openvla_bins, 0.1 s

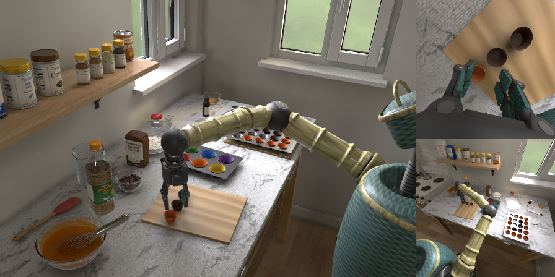R -113 214 1334, -3 88 48, 96 -10 25, 52. Base. Camera 913, 4 -88 -48

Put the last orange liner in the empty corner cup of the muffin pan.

125 133 125 128 129 128 118 128 128 128
